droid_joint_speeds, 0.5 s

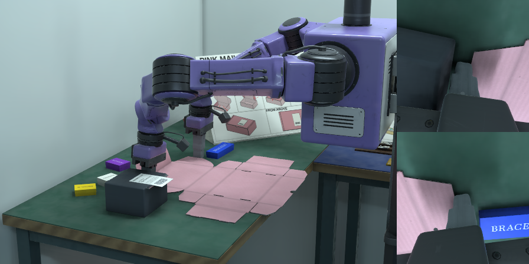R joints 90 41 66 92 -72 -77 74, 537 -199 16, 6 -1 -100, -2 -100 1, 0. L joints 92 26 64 86 -69 -80 83, 539 124 16, 6 9 -99, -1 -100 -9, 0. Torso joints 802. Base. Camera -235 1535 632, 39 -88 -28, -91 -40 -1

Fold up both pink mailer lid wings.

[0.08, -0.01, 0.00, 0.04, 0.08, -0.07, 0.05, 1.00, 0.04, 0.04, 0.07, 0.05, 0.06, -0.05, 0.00, 1.00, 0.002, 0.000, 0.000, 0.000]
